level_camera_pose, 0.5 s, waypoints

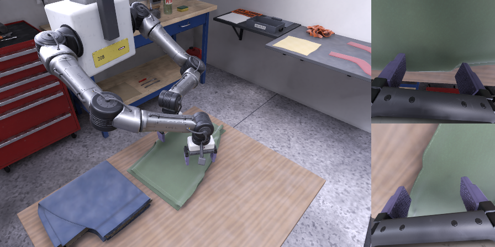R 59 757 691, 0 100 0, -99 0 -17, 94. L -63 755 841, -1 100 0, -76 0 -65, 94. Base. Camera 822, 0 64 77, 100 0 0
R515689423500600500401500483094 L484689460499600500424500435094 B500500500

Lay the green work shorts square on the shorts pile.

R515691423500600500418500443094 L479692456499600500431500427094
